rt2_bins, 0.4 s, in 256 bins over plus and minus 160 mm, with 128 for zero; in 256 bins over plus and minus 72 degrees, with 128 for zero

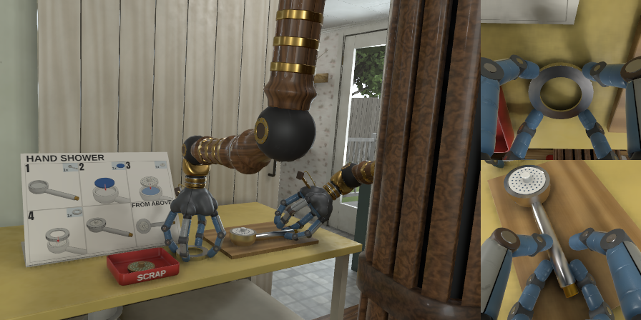R 574 3 45, 16 75 -64, 60 -59 -54, 39, tips 0 -29 179, 29 0 178, 2 30 179, -30 -1 179. L 504 319 18, -1 0 -100, 87 -50 -1, 86, tips 0 53 178, 53 0 178, 0 -53 179, -53 0 179. Camera -520 546 416, 94 -32 -13, -32 -95 6

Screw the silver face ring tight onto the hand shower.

0 128 128 127 128 128 128 204 128 128 128 128 128 128 127 128 128 128 128 128 128 128 143 128 128 129 164 128 125 127 124 128 126 128 131 127 133 128 126
